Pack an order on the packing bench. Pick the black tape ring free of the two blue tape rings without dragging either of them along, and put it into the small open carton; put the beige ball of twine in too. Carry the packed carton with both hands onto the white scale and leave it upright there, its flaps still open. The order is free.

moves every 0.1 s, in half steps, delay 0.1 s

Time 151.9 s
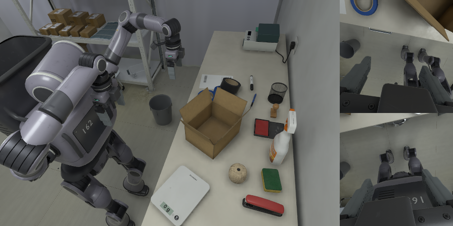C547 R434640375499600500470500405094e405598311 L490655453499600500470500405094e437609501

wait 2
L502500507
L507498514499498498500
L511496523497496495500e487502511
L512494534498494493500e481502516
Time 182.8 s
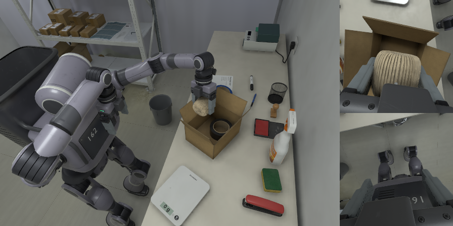C547 R434652375499600500470500405094e405611311 L518671403497598480428512569074e470643460

hold
hold
hold
R516504500501504496460 L500514502501500502500
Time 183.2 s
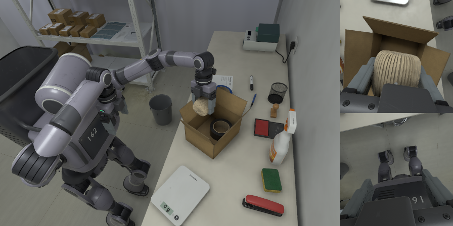C547 R434652375499600500470500405094e405611311 L518671403497598480428512569074e469640461

R535508499504508493460 L498530501500500506500
R562516499505514487460 L500552502501502511500e505520503
R585520499506520483500 L498568501501502513500
R599522500509524480474 L496580501503502513500
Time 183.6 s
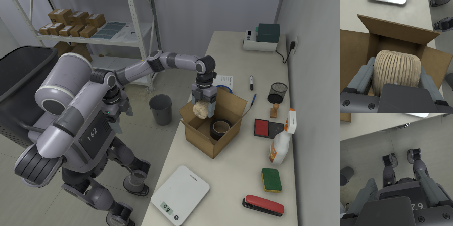C547 R444655375506600503462505407054e407613312 L517679403492598481428507569074e471645461

R605524500510524478500e518512509 L498584501503502513500
R606524496510526476500e517510513 L498584501501502511500
R604524496510526476500 L498582501
R606524498508526477500 L500584502500500502500
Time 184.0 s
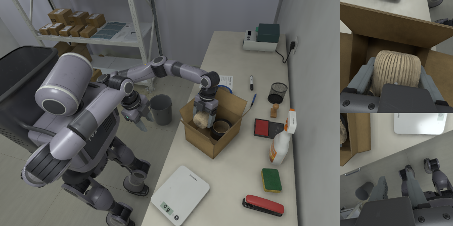C547 R464659375521598507449516415038e411615313 L517695403483597483429501570074e473651461

R606522498508524477500 L502580500e504534507
R602522497510524478500 L500578500e506530501
R592520497509522480500 L500570500e503530503
R571514497506516483500 L500558500e501524502
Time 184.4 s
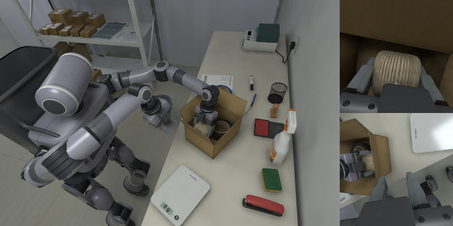C547 R486665375537593508438531428038e417620318 L516713403482597482429500570074e474660463

R548508500503510488500 L500546500e502522499
R521504499502506492500 L500532500e503520497
R506500500 L500522500e503512497
L500514500
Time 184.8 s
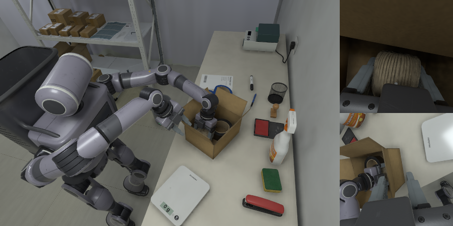C547 R497667374546589507435539435038e420622321 L517724403482597482429500570074e474665463

L500510500502500500512
hold
R500500500 L500500500500500500500
hold
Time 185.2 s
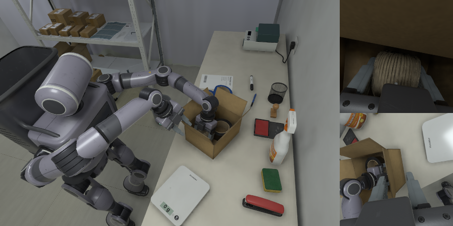C547 R497667374546588507435539435038e420622321 L517726403482597483429499570074e474666462

hold
L500500500
hold
hold
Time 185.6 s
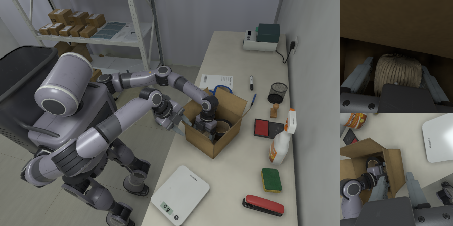C547 R497667374546588507435539435038e420622321 L517726403482597483429500570086e474666463

R509510506 L500492502
R519520515 L501478502
R531532524500500502500 L503458503
R538538530 L503440503
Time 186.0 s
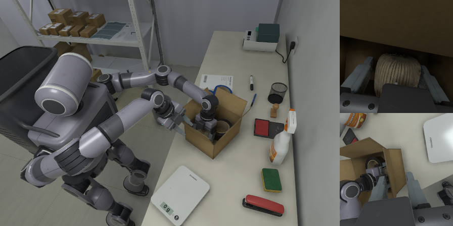C547 R499669376546588507435539435038e421623323 L517724404482597483429500570086e474665463

R534534527 L503422503
R524524519 L505410503500496500500e495454497
R513512507 L506414508497490503500
L511428513495482505500
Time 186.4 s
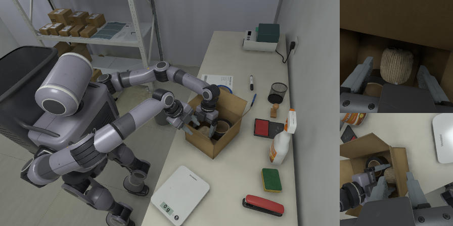C547 R506676382545589507435538434038e427630331 L518706405483597482427500569086e473656463

L520444519490474508500
L525456525488468507500
L526462529487464509500
L525462531489464510492
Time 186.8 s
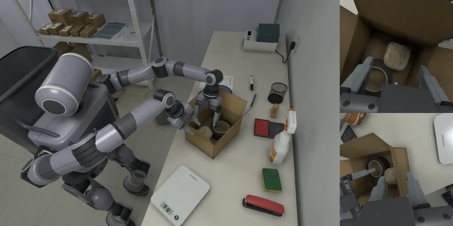C547 R506677382545589507435538434038e427630331 L522694409483594471415500552086e472653466

L525460531489464510500
L527462534487464509500
L526462536487464509500
L526464536487466509500
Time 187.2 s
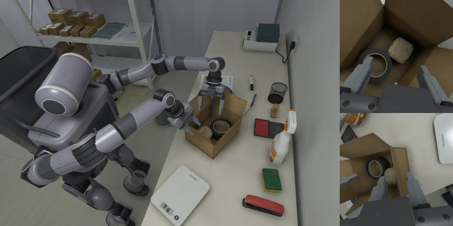C547 R506676382545589507435538434038e426630331 L528685416486590458404497527078e471652469

L528464536489466510492
L528466536489464510500
L526470536487464509492
L527472538487464509500
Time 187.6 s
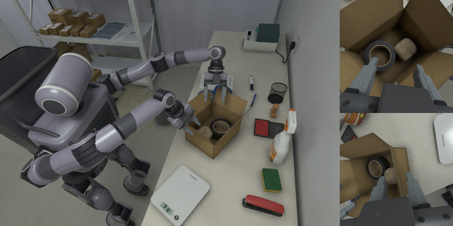C547 R506676382545589507435538434038e426630331 L533679423491586449400492505070e471650471

R500500502 L527476538489466510492
L528478534489466510500
R500500500 L529484532489464510492
L529488532489464512500
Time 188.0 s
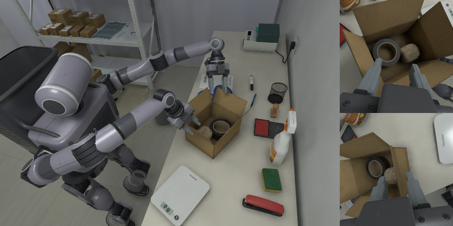C547 R506676382545589507435538435038e427630331 L540673432501580440404483476046e470649473

L529494532489464512492
L530498528489466510500
L530504526489466510500
L529508524489466510500
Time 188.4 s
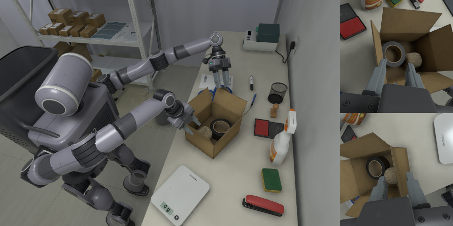C547 R506676382545589507435538434038e427630331 L545671438510576435414474456038e470650473

L529514522489466510500e496508524
L528516520489468510500
L522512512492476508500
L513510505495484505500
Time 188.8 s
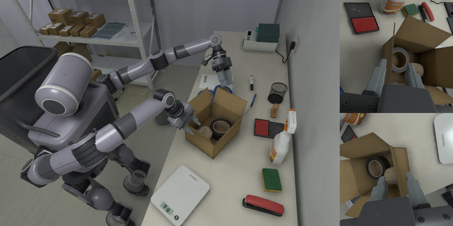C547 R506676382545589507435538434038e427630331 L551674443521571433430464439038e469651477

L506504501
hold
L500500500
hold
